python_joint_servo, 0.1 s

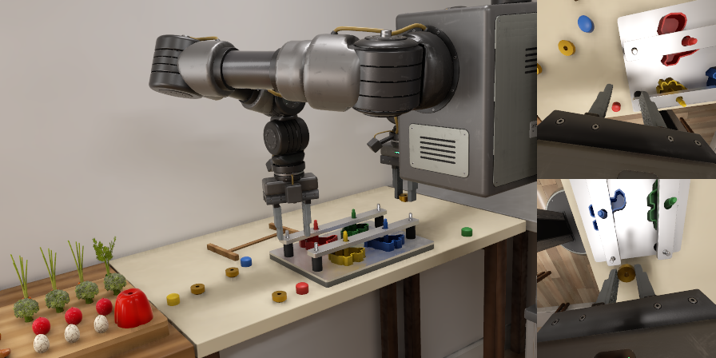R joints 98 13 -110 123 -70 -4 -78, 398 -103 955, 1 0 -100, 100 10 1, 29. L joints 96 30 -113 124 -70 -6 -21, 418 207 936, 0 0 -100, -39 -92 0, 47. Torso joints 791. Base. Camera -558 850 1347, 83 -50 -24, -53 -84 -8
right.servo_j([1.716, 0.233, -1.922, 2.155, -1.227, -0.064, -1.353])
right.gripper.move(0.029)
left.servo_j([1.684, 0.529, -1.979, 2.166, -1.220, -0.111, -0.372])
left.gripper.move(0.047)
torso.move(0.791)
base.move(0.000, 0.000, 0.000)

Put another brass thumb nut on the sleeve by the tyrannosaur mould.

right.servo_j([1.703, 0.212, -1.926, 2.213, -1.226, -0.091, -1.418])
right.gripper.move(0.019)
left.servo_j([1.664, 0.684, -1.997, 2.096, -1.219, -0.118, -0.261])
